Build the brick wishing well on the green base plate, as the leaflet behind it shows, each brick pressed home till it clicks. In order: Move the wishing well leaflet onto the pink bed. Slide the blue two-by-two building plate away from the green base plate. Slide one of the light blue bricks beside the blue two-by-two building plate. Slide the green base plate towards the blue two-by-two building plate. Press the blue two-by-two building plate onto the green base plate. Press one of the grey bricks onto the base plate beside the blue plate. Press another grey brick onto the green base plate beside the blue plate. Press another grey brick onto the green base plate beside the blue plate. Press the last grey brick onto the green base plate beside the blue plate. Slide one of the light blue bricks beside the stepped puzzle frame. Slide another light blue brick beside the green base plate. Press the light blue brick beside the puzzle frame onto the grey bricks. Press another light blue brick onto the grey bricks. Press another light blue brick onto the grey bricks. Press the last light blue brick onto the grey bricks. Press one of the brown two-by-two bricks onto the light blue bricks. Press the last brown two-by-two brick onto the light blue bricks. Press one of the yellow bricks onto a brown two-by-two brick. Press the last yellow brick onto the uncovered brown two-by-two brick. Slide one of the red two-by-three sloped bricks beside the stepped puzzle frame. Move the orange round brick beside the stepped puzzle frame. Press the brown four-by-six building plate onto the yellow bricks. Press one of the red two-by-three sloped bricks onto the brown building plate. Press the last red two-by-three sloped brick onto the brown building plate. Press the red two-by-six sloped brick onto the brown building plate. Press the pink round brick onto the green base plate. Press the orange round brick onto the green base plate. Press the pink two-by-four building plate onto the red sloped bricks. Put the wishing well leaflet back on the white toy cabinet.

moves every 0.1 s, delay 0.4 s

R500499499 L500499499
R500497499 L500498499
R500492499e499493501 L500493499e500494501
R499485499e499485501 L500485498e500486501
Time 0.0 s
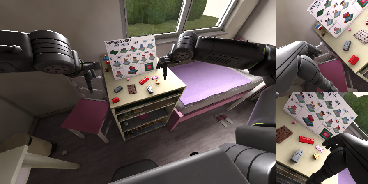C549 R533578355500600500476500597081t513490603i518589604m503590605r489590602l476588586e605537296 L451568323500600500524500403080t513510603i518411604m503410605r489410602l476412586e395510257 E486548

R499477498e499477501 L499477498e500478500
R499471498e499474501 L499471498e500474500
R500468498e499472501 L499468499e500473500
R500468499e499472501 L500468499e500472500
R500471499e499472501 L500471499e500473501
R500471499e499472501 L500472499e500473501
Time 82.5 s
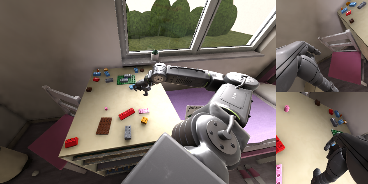C544 R503600352501600500418501558033t512508592i513570593m505537562r492534555l482533550e594559317 L376545269500600500535500406060t513511603i513411604m505464563r492466556l482467550e390525176 E456543

R494499478499463500500
R494499478499464500500
R494500478500464501500
R494500479500464501500
R494500480500463500500
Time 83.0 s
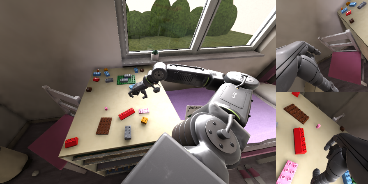C544 R500600341500600500400500507033t513508592i513571593m505537562r492534555l482533550e594558317 L375545269500600500535500406060t513511603i513411604m505464563r492466556l482467550e390525176 E456543

R495501480500463500500
R495501480500464500500
R495502480499464500500
R495502480499464500500e473490520 Le500500500
R494502480500464500500
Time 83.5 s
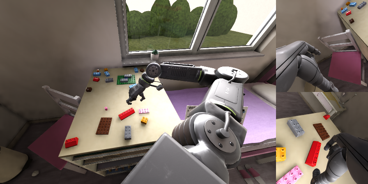C544 R497600332500600500411500454033t513508592i513571593m505537562r492534555l482533550e588556323 L376545269500600500535500406060t513511603i513411604m505464563r492466556l482467550e390525176 E456543

R494502480500464500500
R495503480500464500500
R495504480499464500500
R495504479500464500500
R494505479500464500500e459487516
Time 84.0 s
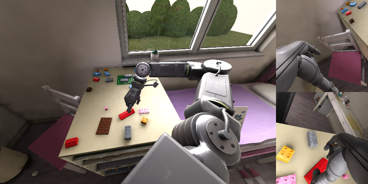C544 R495601325500600500443500418033t513508592i513571593m505537562r492534555l482533550e578552331 L376545269500600500535500406060t513511603i513411604m505464563r492466556l482467550e390525176 E456543

R494506478500464500500e458478514
R494506478500464500500e454472511
R494508478500464500500e451474508
R494509477500464500500e448476505
R494512477499464500500e444478502
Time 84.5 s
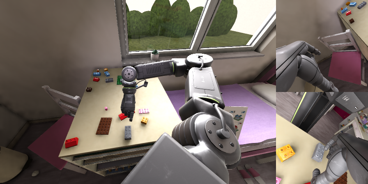C544 R492603316500600500494500400033t513508592i513571593m505537562r492534555l482533550e564549339 L376545269500600500535500406060t513511603i513411604m505464563r492466556l482467550e390525176 E456543

R494515476499465500500e444481500
R494518477500468500500e446489498
R495518480500472500500e452494496
R497513487500482500500e467497496
R500507493
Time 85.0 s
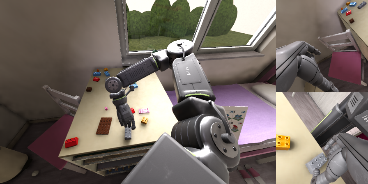C544 R489607306500600499552499414033t513508592i513571593m505537562r492534555l482533550e543538343 L376545269500600500535500406060t513511603i513411604m505464563r492466556l482467550e390525176 E456543

R501502498
hold
hold
hold
hold
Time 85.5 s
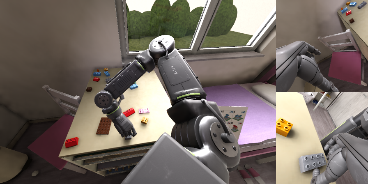C544 R488613299501600500575499434033t513508592i513571593m505537562r492534555l482533550e525534342 L376545269500600500535500406060t513511603i513411604m505464563r492466556l482467550e390525176 E456543

hold
R502500500
hold
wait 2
R501504501500499500500t500503499i500497499
R501509501500499501500t500505499i500495499
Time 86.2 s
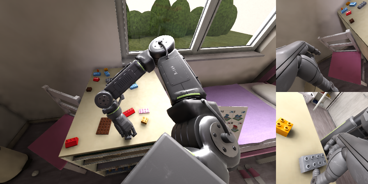C544 R487613299501600499575499434033t513508592i513571593m505537562r492534555l482533550e525535342 L376545269500600500535500406060t513511603i513411604m505464563r492466556l482467550e390525176 E456543

R501510501t500505499
R501509500t500503499i500496499
R501506500t501504499i501495499
Rt501504500i501495500
Ri501495500
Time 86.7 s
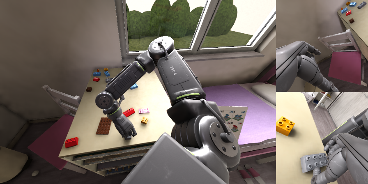C544 R488614300501600499576499435030t513510591i513568592m505537562r492534555l482533550e525535342 L376545269500600500535500406060t513511603i513411604m505464563r492466556l482467550e390525176 E456543

Rt500502500i500495500
R501500499i500495500
Rt500502499i500495500
Rt500500499i500499500
R501499501t500504499i500497499m500500499r500500499l500500499
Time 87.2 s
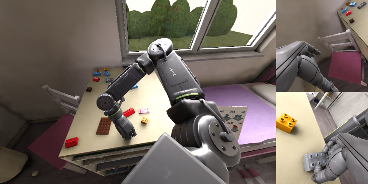C544 R488617300500600499576499435020t514516591i514560591m505537562r492534555l482533550e524537342 L376545269500600500535500406060t513511603i513411604m505464563r492466556l482467550e390525176 E456543

R501492505500502500500m500500497r500500498l500500498
R500484512500506500500t500505499i501495498r500500497
R499476527500515500500t500505499i501494498m500500497l500500498e527491500
R499474541500524500500t500505498i501493497m500500497r500500498l501500498e538491500
R499476549500531500500r500500498e539491498
R499481551500534500500t500506498i501492497m500500497r500500498l501501498e534493497
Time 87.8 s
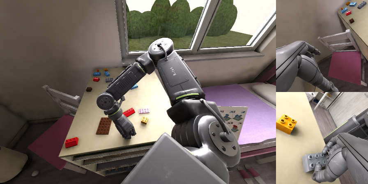C544 R488616301500600499575499434017t514518591i514558592m505537560r492534554l482533548e525537342 L376545269500600500535500406060t513511603i513411604m505464563r492466556l482467550e390525176 E456543

R499485549500535500500t500507498r500500498e530497497
R499488547501535500500i502490496m500500498r500500498l500500498e527502498
R499491545501536500500t501509497m500500498r500500498l500500498e524505498
R499493543501536499500m500500498r500501498
R499494541501536500500m500501498l500501499e522513499
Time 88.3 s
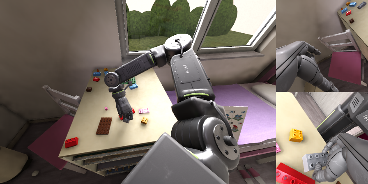C544 R487606319500600499544499410017t514518591i514558592m505537556r492534551l483534546e539533342 L376545269500600500535500406060t513511603i513411604m505464563r492466556l482467550e390525176 E456543

R499494540500536500500t500509496e519515500
R499495539501536500500e521517499
R499496538500536500500r499501499e517515499
R499497537501536500500e517515498
R499497537501536500500e514512498
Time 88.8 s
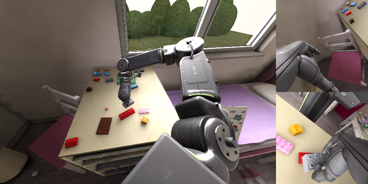C544 R486602338500600499491499400017t514518592i515558592m505537553r492535548l482534543e551535341 L376545269500600500535500406060t513511603i513411604m505464563r492466556l482467550e390525176 E456543

R499498537501535500500e512512498
R499498538501535500500e510510498
R499499538500536500500
R498498538501536500500
R498499537501536501500
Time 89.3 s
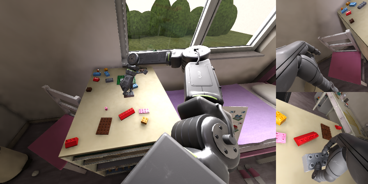C544 R485601353500600499445499416017t514518591i515558592m505538553r491535547l482535543e559542340 L376545269500600500535500406060t513511603i513411604m505464563r492466556l482467550e390525176 E456543

R498499538501536501500
R498500539501536500500
R498501540501536500500
R498502541501536500500
R497503543501536500500e490502504
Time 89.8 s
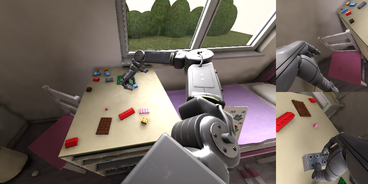C544 R485601372500600499408499461017t514518591i515558592m505538553r491535547l482535543e562545339 L376545269500600500535500406060t513511603i513411604m505464563r492466556l482467550e390525176 E456543

R497504545501536500500e486502505
R497505548501535500500
R497508551501535500500
R497510553502533500500
R497512546502527500500
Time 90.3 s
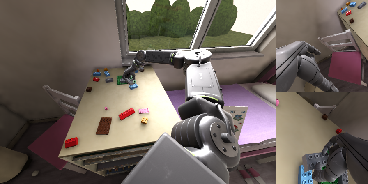C544 R484602390500600499401500514017t514518591i515558592m505538553r491535547l482535543e561545339 L376545269500600500535500406060t513511603i513411604m505464563r492466556l482467550e390525176 E456543

R497513535502519500500
R498509520501511500500
hold
Rt500507497i501491496r500501499
R500499499501500499500t500504498i501494498
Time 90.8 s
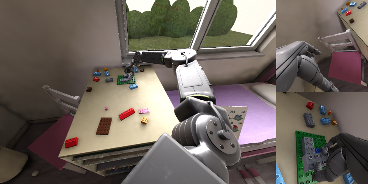C544 R483606412499600499419500558017t514518591i515558592m505538553r491535547l482535543e550546343 L376545269500600500535500406060t513511603i513411604m505464563r492466556l482467550e390525176 E456543

Rr500501500
Rm500500501r500500501
Rl500500501
hold
R500499498
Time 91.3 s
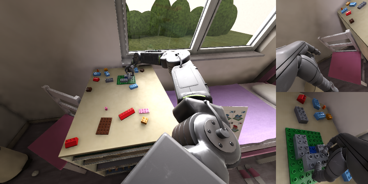C544 R483608416499600500423499564017t514518591i514558592m505538553r491536547l482535543e545548344 L376545268500600500535500406060t513511603i513411604m505464563r492466556l482467550e390525175 E456543

hold
R500499498
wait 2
R501501496499499501500
R503503495498498503500
R503508495
R502511497498499501500
R500512499
R498510500
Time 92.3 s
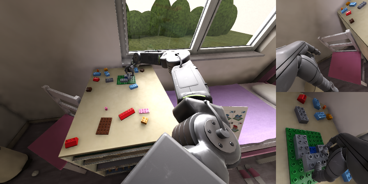C544 R483608416500600500423500563017t514518591i515558592m505538554r491536548l482535544e545547344 L376545269500600500535500406060t513511603i513411604m505464563r492466556l482467550e390525176 E456543

R498508500
R499505499
R501503499
R502501499
R501501500
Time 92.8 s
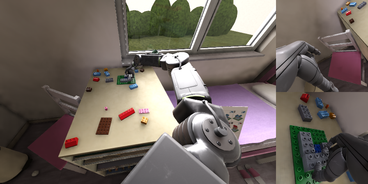C544 R483612415498600497422500562017t514518591i515558592m505538554r491536548l482535544e545550344 L376545269500600500535500406060t513511603i513411604m505464563r492466556l482467550e390525175 E456543

R499500500
R498500499t499504498m500499501r500500501
R499501497t499505498i500493497r500499500
R500506497t499504498i500494497
R502510499t500505498i501493497m500501499r500500499l500500499
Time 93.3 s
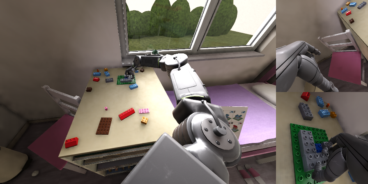C544 R483614415498600498422500562017t514518591i515558592m505538554r491536548l482535544e545552344 L376545269500600500535500406060t513511603i513411604m505464563r492466556l482467550e390525176 E456543

R502515499i501492497
R502517500t501506498i502491497r500501499
R501516500t501507498i502490497m500500499
Rt501508498
R501508500i501489498
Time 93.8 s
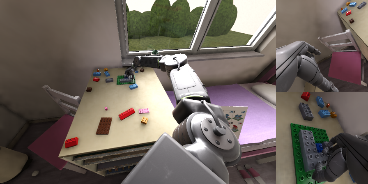C544 R482615415497600498422499562017t514519590i514559591m505537554r491535548l482535544e544552345 L376545269500600500535500406060t513511603i513411604m505464563r492466556l482467550e390525176 E456543

R501503499
R501500499
R501498499
R502498499500500500500
hold
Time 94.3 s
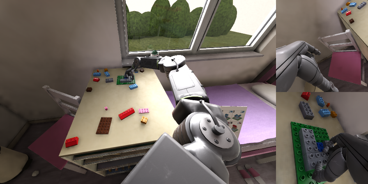C544 R482616416497600498422499562017t514519590i515559590m505538553r492536547l481535543e543554346 L375545269500600501535501406060t513511603i513411604m505464563r492466556l482467550e389526177 E456543

hold
R501499499
hold
Rt500507498i501492498 L499499498t500497501i500502501
R500498499t500502499i500497499 L493496491t500492501i500508501
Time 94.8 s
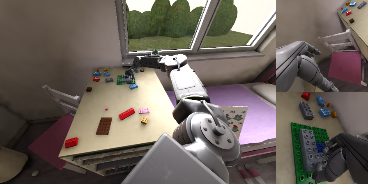C544 R483615415497600498422499562017t514518591i514558591m505538553r492536547l481535543e545552344 L376545269500600500535500406060t513511603i513411604m505464563r492466556l482467550e390525176 E456543

R501496499t500499500i500501500 L485493482t500490498i500511497
R503489496t500498500i500502500 L473494470t500489493i500512491
R506481492t500497500i500503500 L463498460t500489487i500508488e503511479
R515473483i499505500m500499503r500499502l500499502 L457506453t500491494i500504497e504514475
R524470474m500499506r500499503l500499503 L455515451t500486497i501512498m500500498r500500498l501500498e504517475
R533472466500500499500m500499506e555492483 L457526453t500499497i500502496m500500499r500500499l501500500
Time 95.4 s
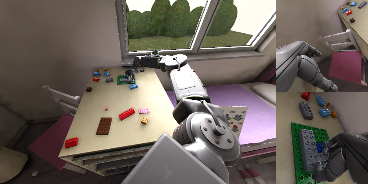C544 R483615415497600498422499562017t514518591i514558592m505538553r492536547l481535543e545552344 L373544266500600500535501406049t513503604i513419606m505464563r492466556l482467550e390526174 E456543

R538477461t500500499m500500505r500499505l501498503e558500479 L460535456t500494499i501507498m500500499l500500499
R542483458501500499500m500500504l501499503 L464543461t501487497i502512496m500500498r500500498l500500498
R543488457r500499504 L468549465t500503499i500497500m500500501r500500501l500500501
R543493455500499499500 L472555470t500508498i499491498l500500501
R543497456l500500501 L476558474t499511499i498489499
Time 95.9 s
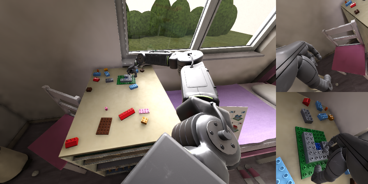C544 R488606409498600498422499562022t514515591i513563592m505537557r492535550l481534545e559547341 L358546250500600501535501406026t513487595i513434597m505464562r492466555l482467549e392534164 E456543

R542502457500500498500r500500501l500500501 L481561479
R541506459l500500501 L485561483
R534507466 L490553488t500501500
R526508475 L494541492
R515507485 L497525495
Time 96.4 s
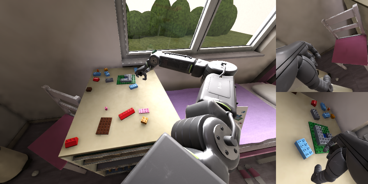C544 R507600390499600500422499562022t514515590i513563592m505537562r492534555l482533549e583554328 L341569234500600501535501406030t513490592i513431593m505464562r492466555l482467550e393545156 E456543

hold
hold
hold
hold
R501499499
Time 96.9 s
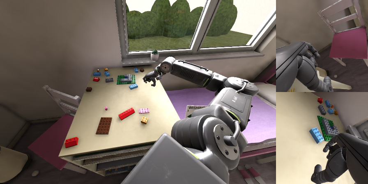C544 R520603377500600501422500562022t514515590i513563592m505537562r492534555l482533550e595563314 L337590229500600500535500406032t513492592i513430593m505464562r492466555l482467550e394551153 E456543

hold
R502499500 L500500500
L499500500
hold
R501500499 L500499499
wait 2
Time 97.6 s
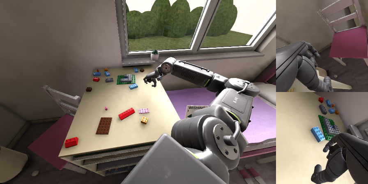C544 R521603376500600500422500562022t514515590i513563592m505537562r492534555l482533550e596563314 L336591229500600500535500406032t513492592i513430593m505464562r492466555l482467550e394551153 E456543

B500500498
B500500494
B500500486
B500500479
B500500471
B500500464
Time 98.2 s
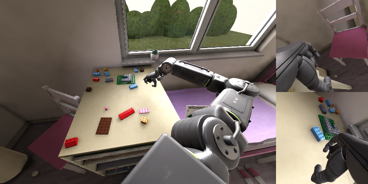C544 R521603376500600500422500562022t514515590i513563592m505537562r492534555l482533550e596563314 L336591229500600500535500406032t513492592i513430593m505464562r492466555l482467550e394551153 E456543

B500499457
B500499452
B500499446
B500500440
B500500434
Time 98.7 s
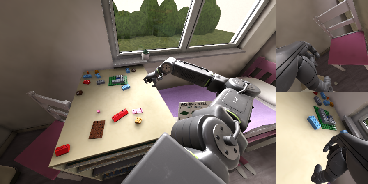C544 R521603376500600500422500562022t514515590i513563592m505537562r492534555l482533550e596563314 L336591229500600500535500406032t513492592i513430593m505464562r492466555l482467550e394551153 E456543

B500500429
B500499426
B500499423
B500499419
B500499417
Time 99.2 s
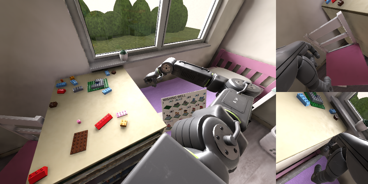C544 R521603376500600500422500562022t514515590i513563592m505537562r492534555l482533550e594563316 L336591229500600500535500406032t513492592i513430593m505464562r492466555l482467550e396551150 E456543

B500499415
B500500415
B500500414
B500499414
B500499415
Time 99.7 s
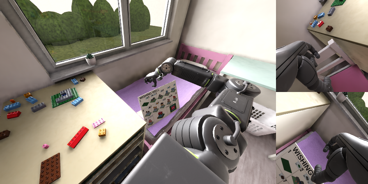C544 R521603376500600500422500562022t514515590i513563592m505537562r492534555l482533550e593563316 L336591229500600500535500406032t513492592i513430593m505464562r492466555l482467550e396551150 E456543

B500499417
B500499419
B500499422
B500500426
B500500430
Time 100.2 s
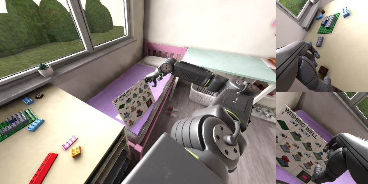C544 R521603376500600500422500562022t514515590i513563592m505537562r492534555l482533550e593563316 L336591229500600500535500406032t513492592i513430593m505464562r492466555l482467550e396551150 E456543

B500500434
B500499439
B500499445
B500500451
B500500457
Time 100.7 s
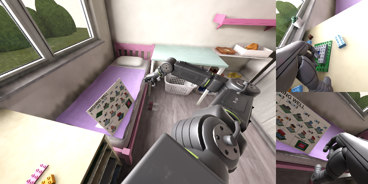C544 R521603376500600500422500562022t514515590i513563592m505537562r492534555l482533550e594563316 L336591229500600500535500406032t513492592i513430593m505464562r492466555l482467550e396551150 E456543

B500500464
B500500471
B500500478
B501500486
B500500493
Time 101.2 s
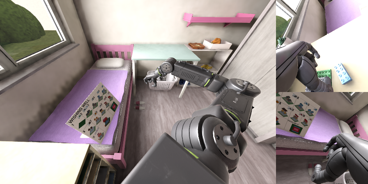C544 R521603376500600500422500562022t514515590i513563592m505537562r492534555l482533550e596563314 L336591229500600500535500406032t513492592i513430593m505464562r492466555l482467550e394551153 E456543

hold
hold
hold
hold
hold
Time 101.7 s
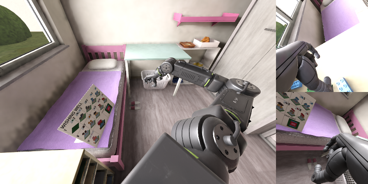C544 R521603376500600500422500562022t514515590i513563592m505537562r492534555l482533550e596563314 L336591229500600500535500406032t513492592i513430593m505464562r492466555l482467550e394551153 E456543

E508500
E527499
E555499
E586498
E615498
E638498
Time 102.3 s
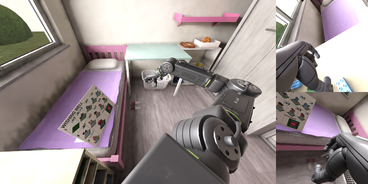C544 R523603376500600500423500563022t514515590i513563592m505537562r492534555l482533550e597563312 L336591231500600500534500406032t513492592i513430593m505464562r492466555l482467550e393551155 E457543

E655497
E665497
E668497
E662497
E649497
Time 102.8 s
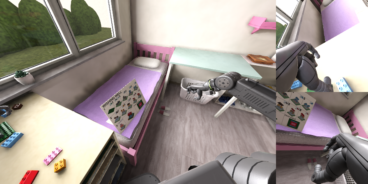C544 R585603351500600500458500591022t514515590i513563592m505537562r492534555l482533550e624563262 L353591301500600500490500401032t513492592i513430593m505464562r492466555l482467550e371551208 E483543

E629498
E604498
E573499
hold
hold
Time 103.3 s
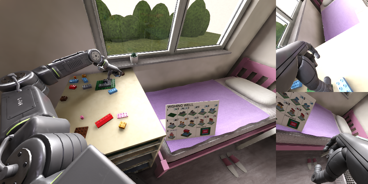C543 R648604232500600500548500588022t514515590i513563592m505537562r492534555l482533550e600564148 L472591389500600500414500450032t513492592i513430593m505464562r492466555l482467550e407552320 E537541

hold
hold
hold
hold
hold
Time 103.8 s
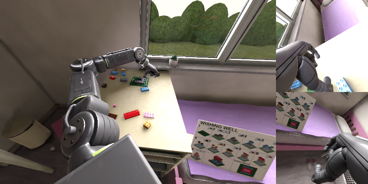C542 R642604185500600500573500568022t514515590i513563592m505537562r492534555l482533550e569564120 L524591390500600500402500479032t513492592i513430593m505464562r492466555l482467550e441552344 E555541

L491496505500499500500
L482492511500497500500
L468490520500494500500
L457491527500492500500
L450495532500489500500
L446499534500486500500
L446504535501484500500
L446508535501483500500
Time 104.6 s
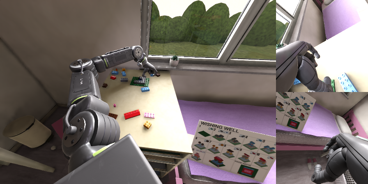C542 R642604185500600500573500568022t514515590i513563592m505537562r492534555l482533550e569564120 L519589393500600500403500477032t513492592i513430593m505464562r492466555l482467550e439552343 E555541

L447514535501483500500
L447519534500483501500
L449525532500483501500
L452531530500484501500
L458538527501485500500
